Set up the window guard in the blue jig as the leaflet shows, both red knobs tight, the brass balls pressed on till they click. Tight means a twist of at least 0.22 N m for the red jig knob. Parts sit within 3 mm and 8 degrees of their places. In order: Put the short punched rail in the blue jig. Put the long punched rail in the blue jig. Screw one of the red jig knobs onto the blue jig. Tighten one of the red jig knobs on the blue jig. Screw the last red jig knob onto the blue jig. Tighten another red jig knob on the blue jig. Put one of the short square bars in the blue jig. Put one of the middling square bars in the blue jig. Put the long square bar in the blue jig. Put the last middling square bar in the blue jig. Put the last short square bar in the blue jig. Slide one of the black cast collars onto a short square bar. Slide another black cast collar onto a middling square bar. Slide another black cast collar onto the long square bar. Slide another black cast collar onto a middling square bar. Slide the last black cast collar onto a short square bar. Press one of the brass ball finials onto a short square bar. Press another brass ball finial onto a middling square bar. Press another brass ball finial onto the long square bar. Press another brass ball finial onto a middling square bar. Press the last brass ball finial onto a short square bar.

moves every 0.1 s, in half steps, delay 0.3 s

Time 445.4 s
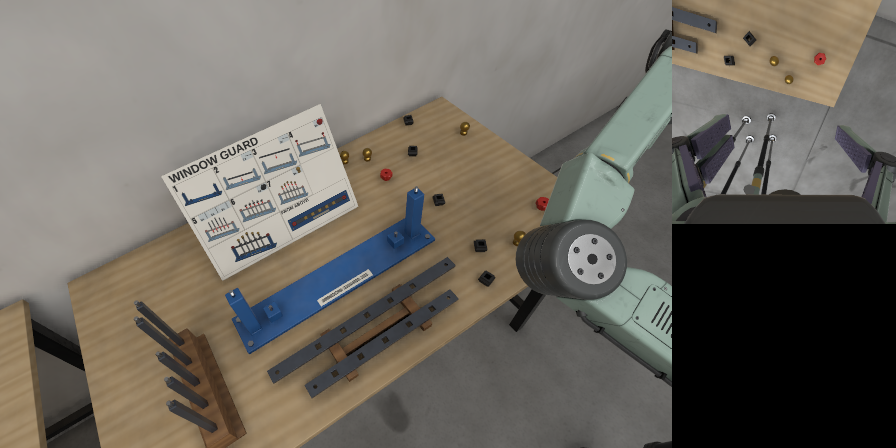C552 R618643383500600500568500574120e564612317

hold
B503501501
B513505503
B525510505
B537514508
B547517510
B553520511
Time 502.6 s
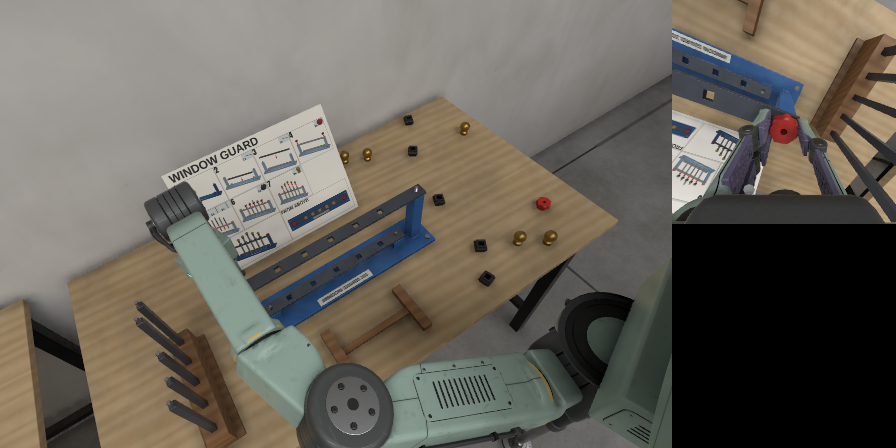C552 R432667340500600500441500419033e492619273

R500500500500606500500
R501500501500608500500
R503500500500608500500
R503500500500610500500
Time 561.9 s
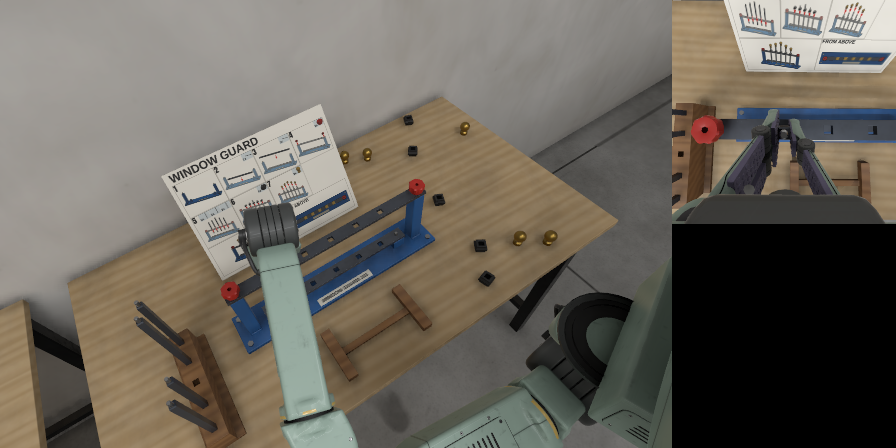C552 R454664354477591536584500554011e496638252

R500502500499500499515
R500502500499500499513
R500502500500500500500
R500500500
hold
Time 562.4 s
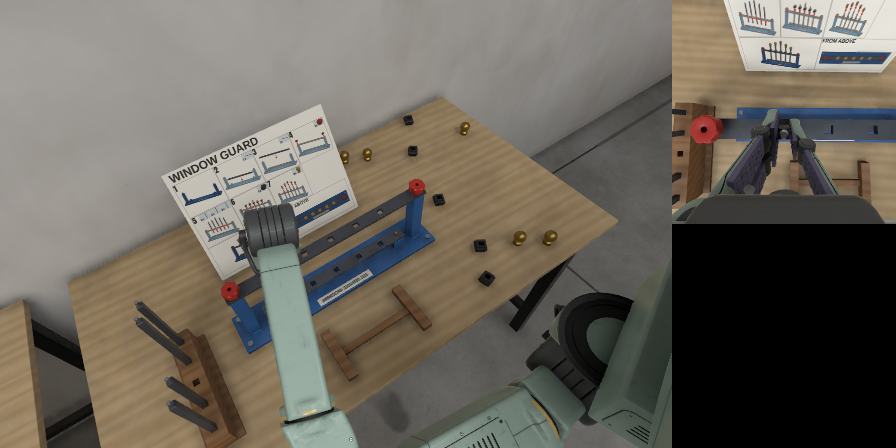C552 R454665354478591535584500554019e496638252

hold
R500470500
R497438500500498500507
R492416497500492500500
R479414492501482501500
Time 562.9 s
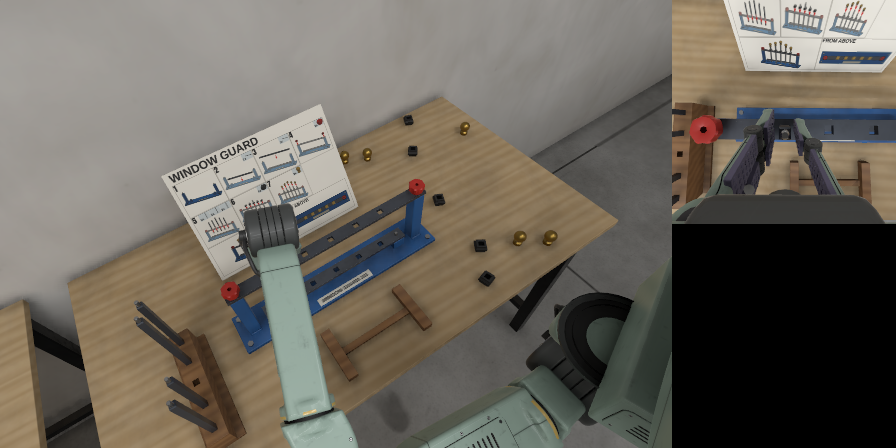C552 R454664354478591535584500554024e496637252

R453442481504460504500
R432476471505438506500
R423494467505430506500
R423496467504430507500
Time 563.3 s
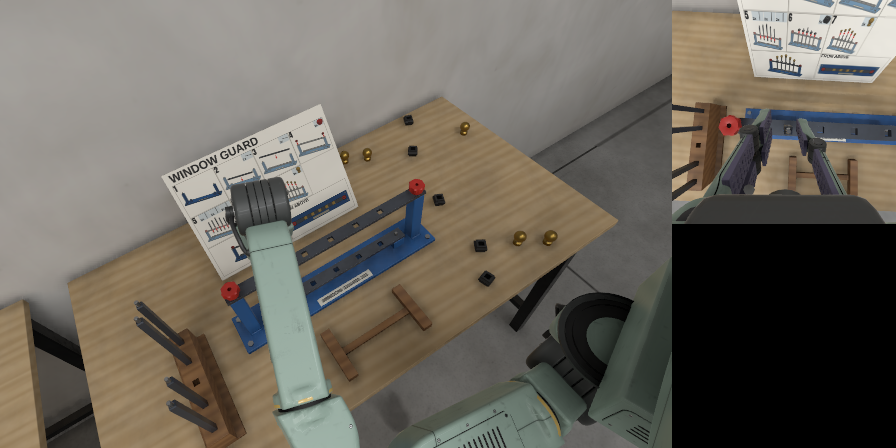C552 R450647353473590533578500563031e497627255

R422494466503428509500
R422496466503426509500
R422498466501426510500
R425498466498428510500e485484557
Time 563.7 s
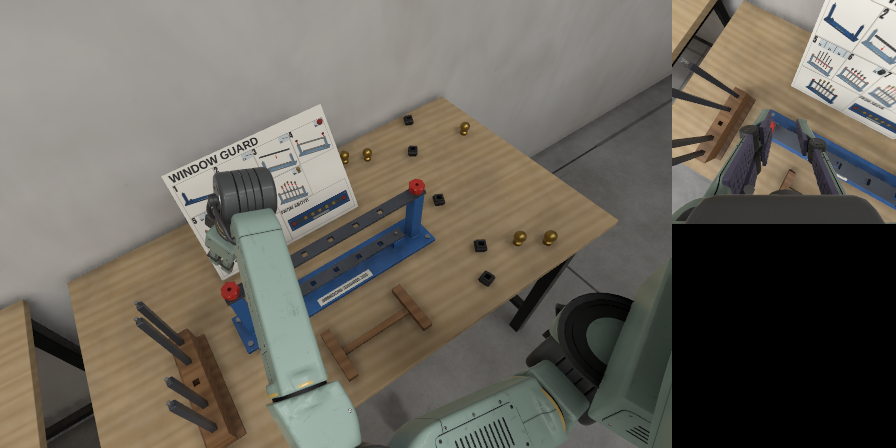C552 R436646347458588521543500590031e497622257

R424498465498426510500
R429504468498430510500
R443516474497440508500
R461526482495454507500
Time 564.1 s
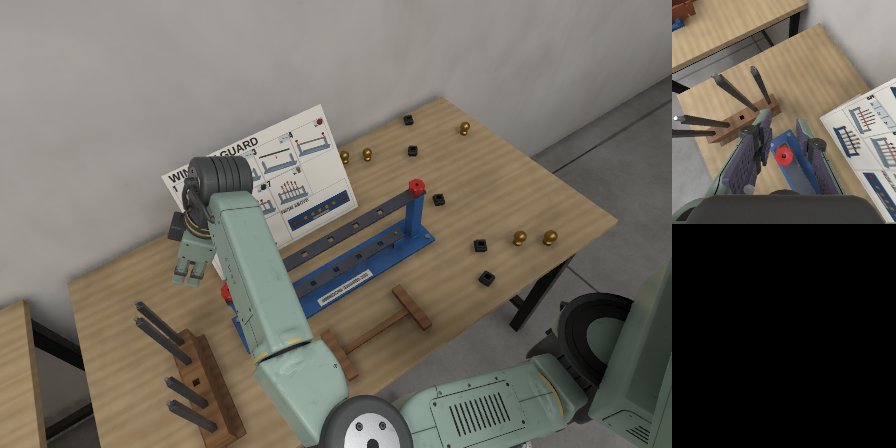C552 R419644339448585495490500599031e495616267

R481520491496476504500
R494508497499492501500
hold
hold
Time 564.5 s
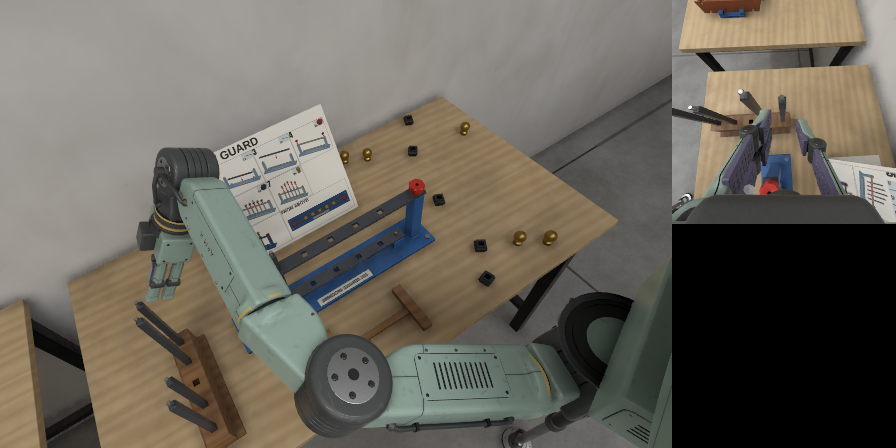C552 R406648333452582469446500584031e491616283

hold
hold
R499502501
hold
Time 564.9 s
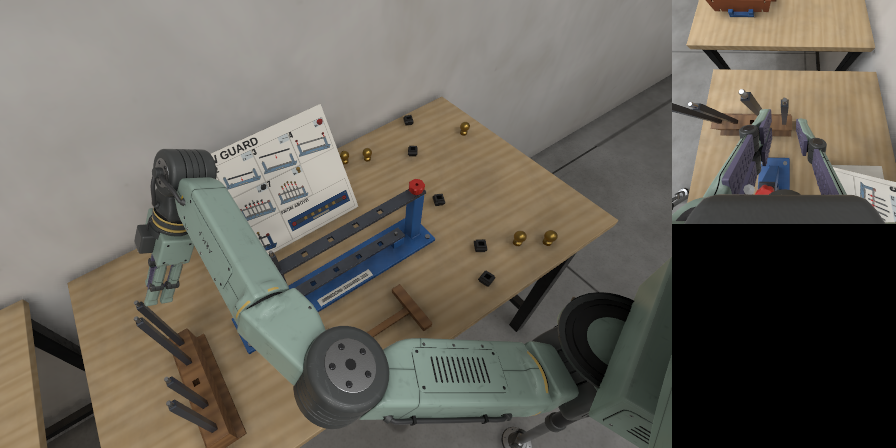C552 R406648333452582469445500584031e491616283

hold
hold
R486524491
R472548482
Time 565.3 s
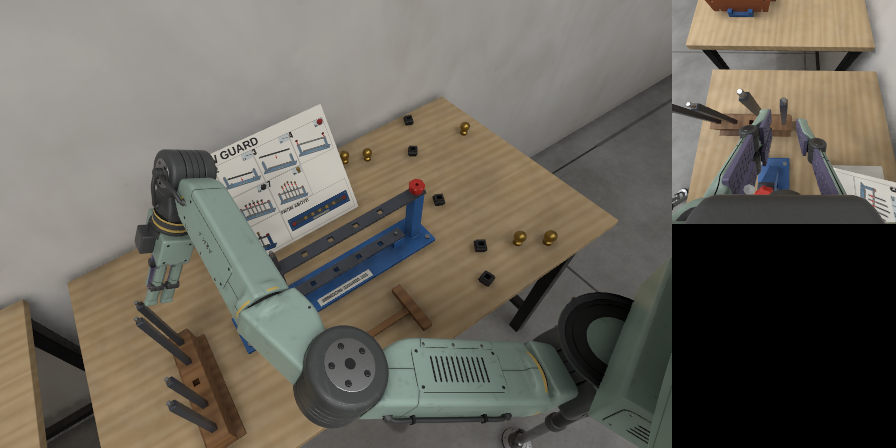C552 R406648333452582469445500584031e491616284

R465560477
R468556478
R474544481
R479534486
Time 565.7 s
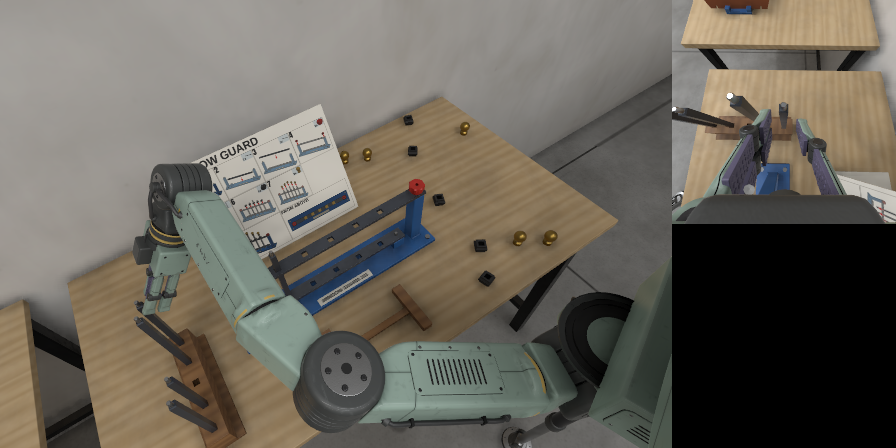C552 R402655331452582469445500584031e490619283

R489518494
hold
hold
R501498499501500501468
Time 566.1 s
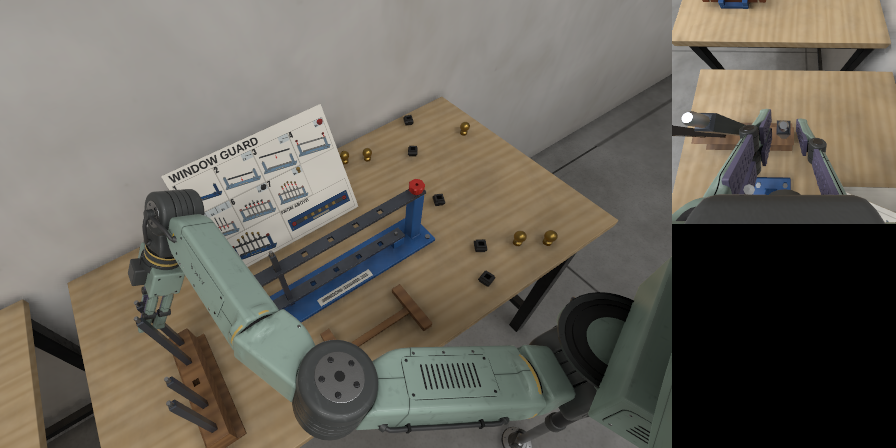C552 R397664327452582469445500584031e489624282

hold
R500500500
hold
hold
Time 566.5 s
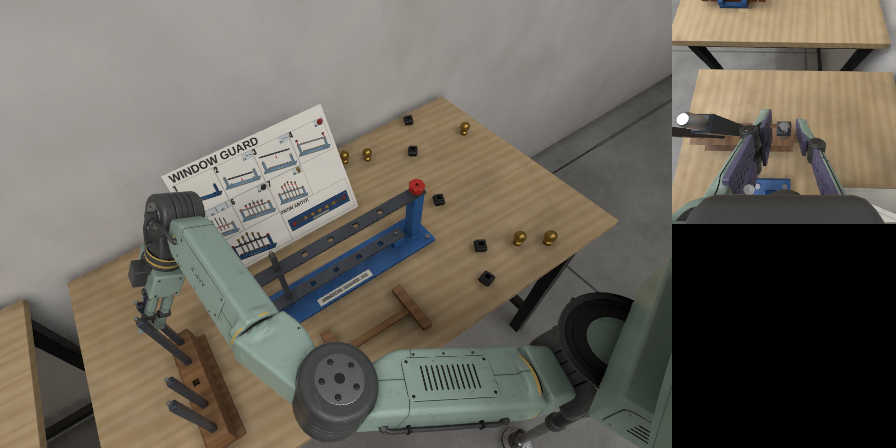C552 R397664327452582469445500584025e489625281

hold
hold
hold
hold
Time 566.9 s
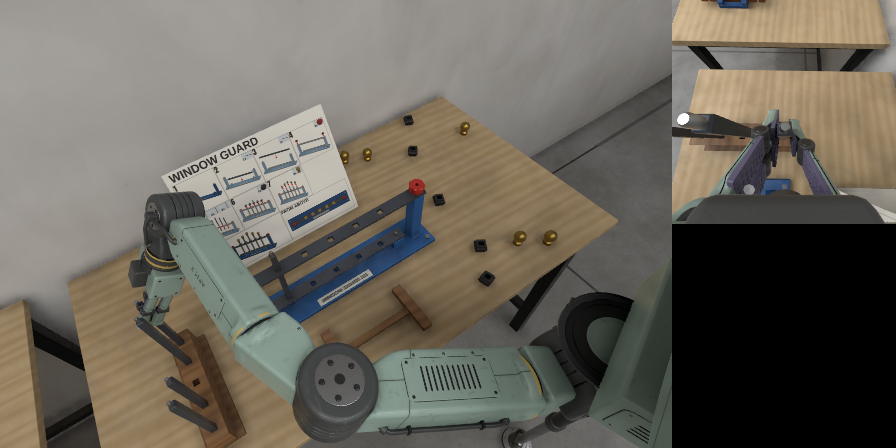C552 R397664327452582469446500584012e489625281

hold
R500470500
R500438500
R500406500
R504396502499502501500
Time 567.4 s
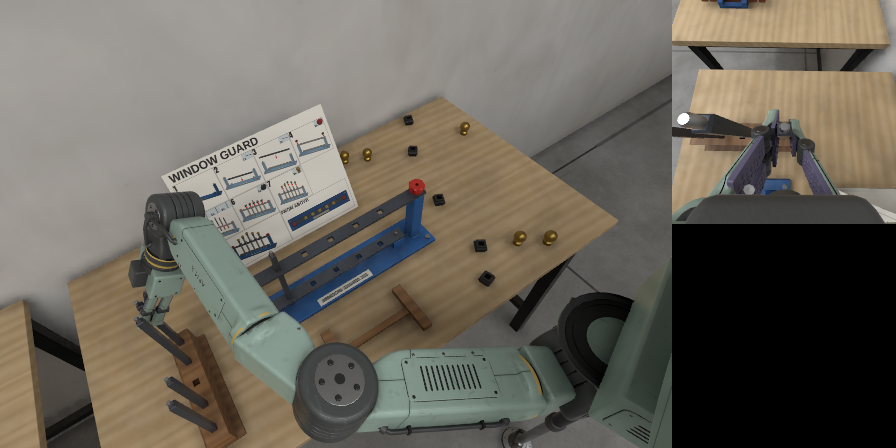C552 R397664327452582469446500584011e489625281

R515398508499508501500
R529408517499518501500
R542420521499528501500
R551434526500534500500e519474458
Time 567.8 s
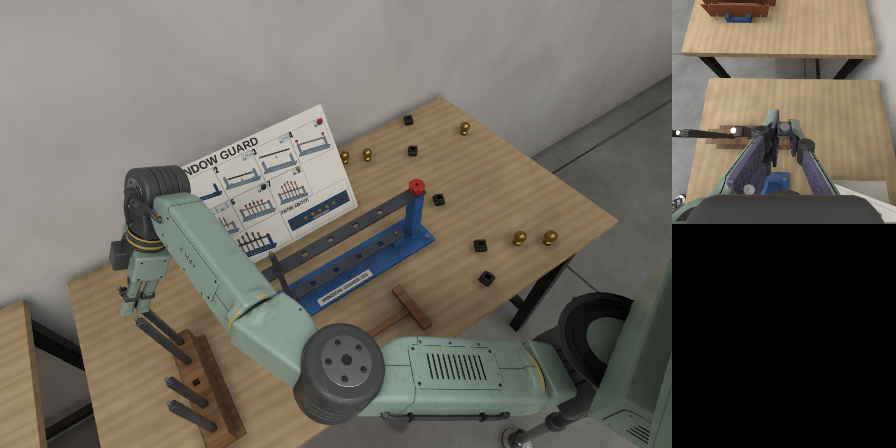C552 R397644327452582469447500585011e492614286

R553440527501536499500e516482458
R554440529501538499500e510494464
R557438529500538500500e508496471
R557438529500538500500
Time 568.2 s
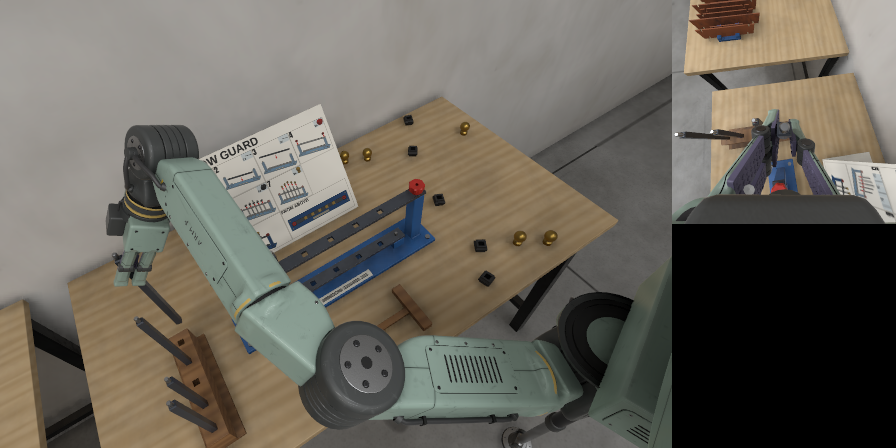C552 R407628332446582481466500594011e496608278

R557440529500538500500
R560442532500538500500
R561444531500538500500
R564446534500540500500
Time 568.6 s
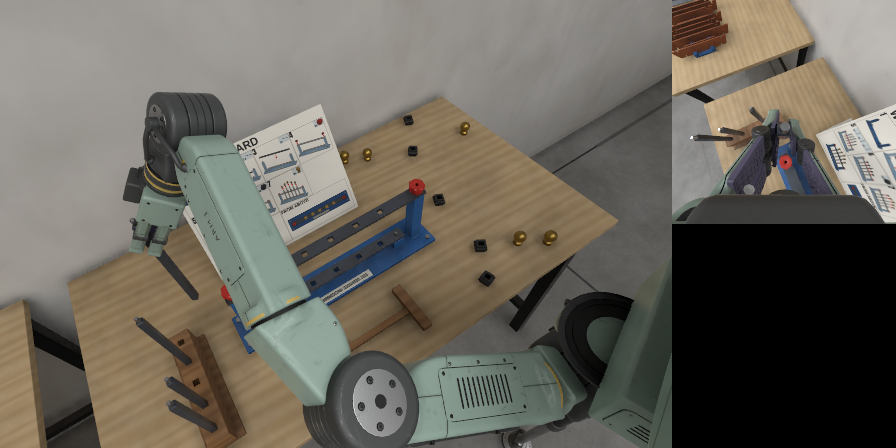C552 R419615339443582497494500600011e499605272

R567452534500538500500
R568458535500538500500
R572468537500538500500
R576478538501538499500
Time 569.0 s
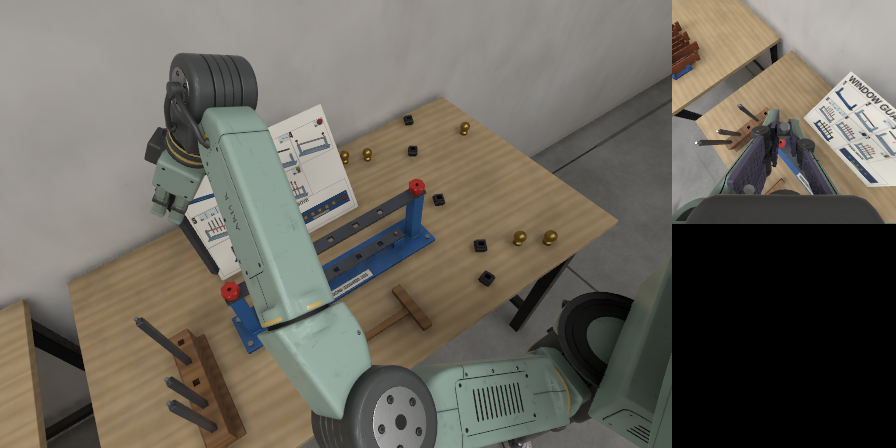C552 R431604345443582511519500598011e501603270

R576496538501536499500e492518494
R576514538500538500500
R568536535499538499500
R560552529500538497500
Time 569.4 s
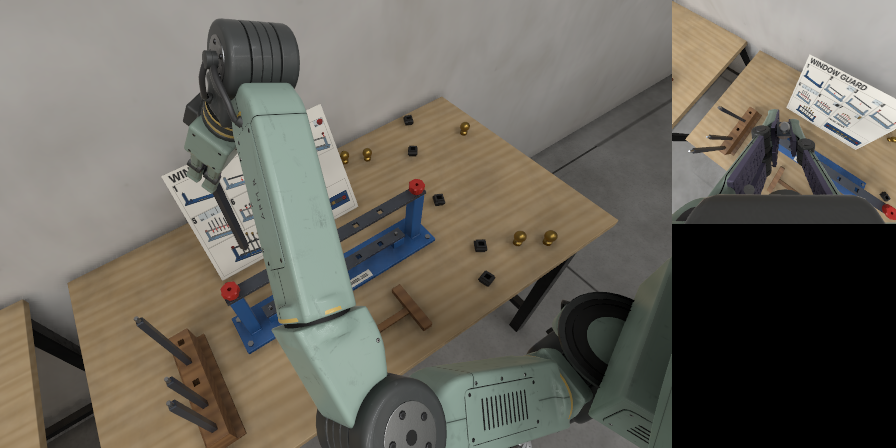C552 R446597353448582526546500589011e502602268

R550566525500540497500
R537572520500538500500
R522568512500530500500e488552475
R513556505500522497500e494540479
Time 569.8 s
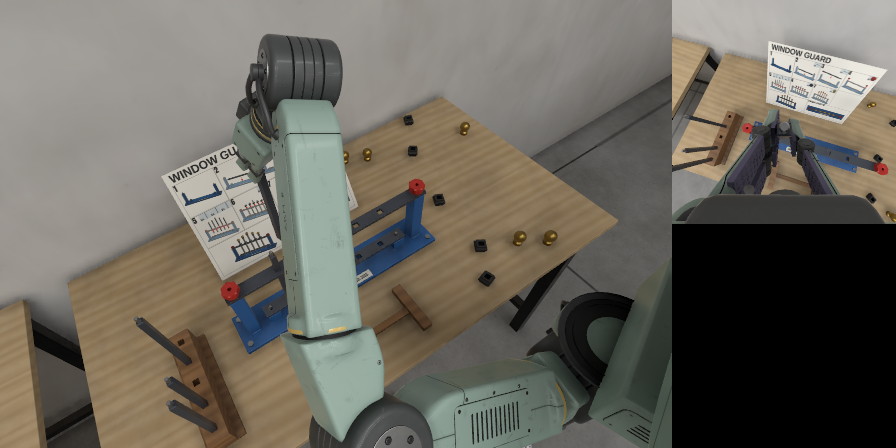C552 R463606361459582541571500570011e498613264

R506530500500512497500e498520489
hold
hold
hold
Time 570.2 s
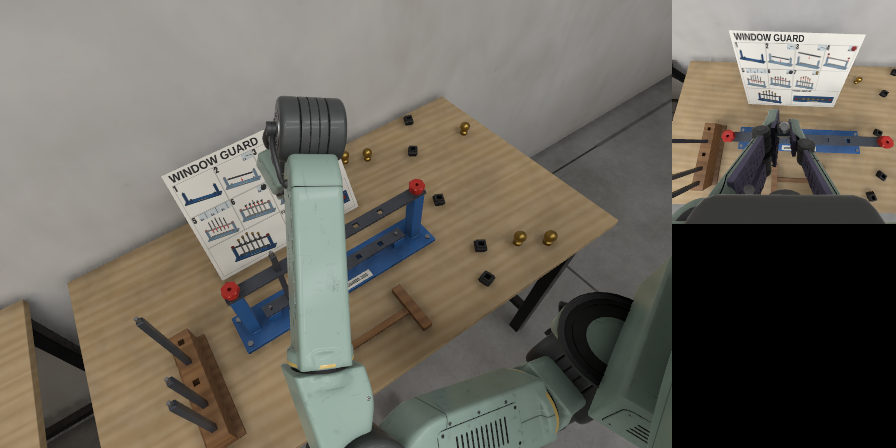C552 R467619363469582549584500554011e496622260

hold
hold
R500504500
R499512499
R499520499
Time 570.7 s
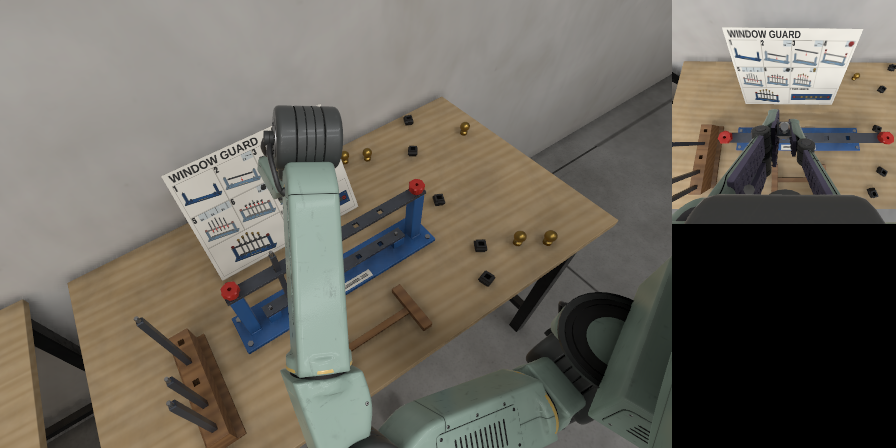C552 R467619363469582549584500554011e496621260

R500528500
R500550500
R500572500
R499586499499500499500
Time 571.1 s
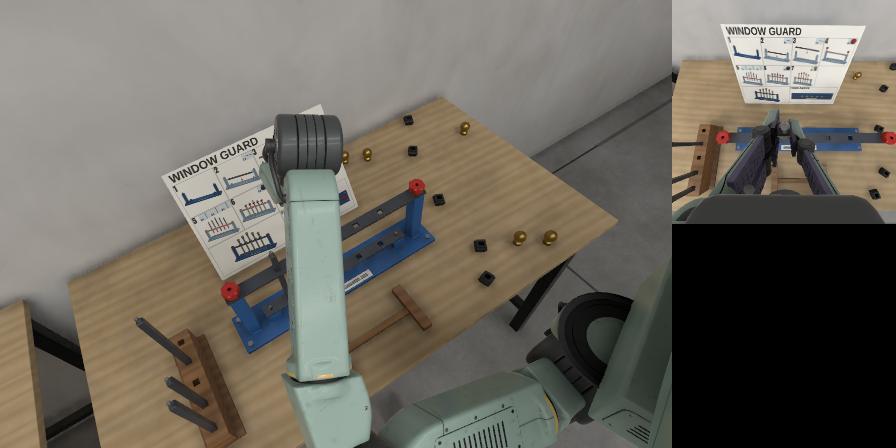C552 R467623363469582549584500554011e496623259

R500588500
R501584499
R501580499
R501562499500500500500
